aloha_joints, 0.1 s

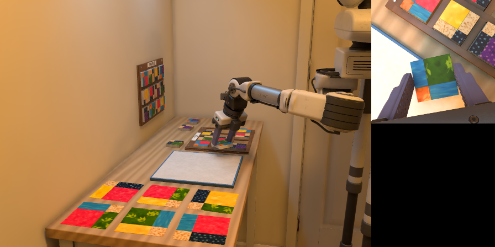R joints -91 97 81 137 80 66 -2, 609 57 867, 31 -29 -91, -70 -72 -1, 55. Torso joints 527. Base. Camera 414 1336 1283, 24 -93 -26, -97 -24 -1
[-1.593, 1.691, 1.416, 2.389, 1.400, 1.152, -0.038, 0.50, 0.527, 0.000, 0.000, 0.000]

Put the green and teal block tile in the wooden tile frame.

[-1.482, 1.669, 1.406, 2.413, 1.335, 1.171, 0.114, 0.41, 0.527, 0.000, 0.000, 0.000]
